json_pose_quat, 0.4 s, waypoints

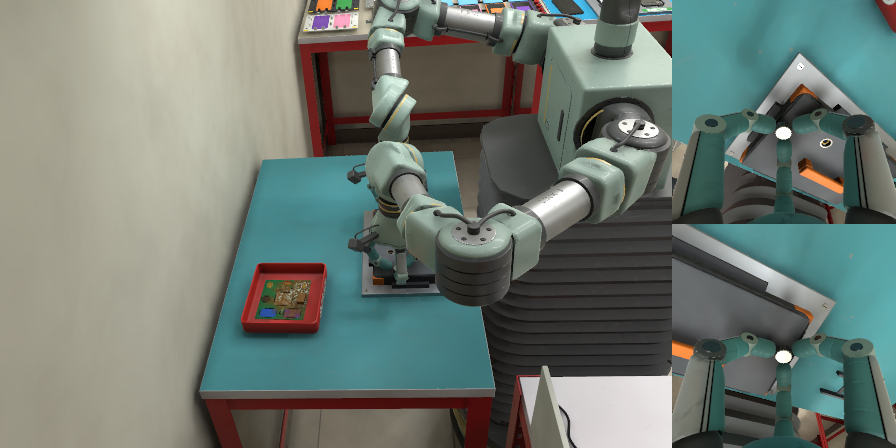R 411 13 34, 0 0 -100, -8 -100 0, 22, tips 0 -19 132, 16 9 132, -17 10 132. L 410 206 35, 0 0 -100, 93 -37 0, 22, tips 0 19 132, 16 -9 132, -17 -9 133. Base. Camera 403 1055 825, 10 -78 -62, -99 -6 -9
{"right": {"position": [0.411, 0.013, 0.034], "rotation": [0.002, 0.999, -0.042, 0.000], "gripper": 0.022, "thumb": [0.000, -0.019, 0.132], "index": [0.016, 0.009, 0.132], "middle": [-0.017, 0.010, 0.132]}, "left": {"position": [0.410, 0.206, 0.035], "rotation": [0.002, 0.827, 0.562, -0.001], "gripper": 0.022, "thumb": [0.000, 0.019, 0.132], "index": [0.016, -0.009, 0.132], "middle": [-0.017, -0.009, 0.133]}, "base": [0.000, 0.000, 0.000]}

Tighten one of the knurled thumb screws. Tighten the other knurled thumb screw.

{"right": {"position": [0.412, 0.014, 0.034], "rotation": [0.002, 0.894, 0.448, 0.000], "index": [0.017, 0.009, 0.132], "middle": [-0.016, 0.010, 0.133]}, "left": {"position": [0.410, 0.206, 0.034], "rotation": [0.003, 0.449, 0.893, 0.000], "index": [0.017, -0.009, 0.132], "middle": [-0.017, -0.010, 0.133]}}
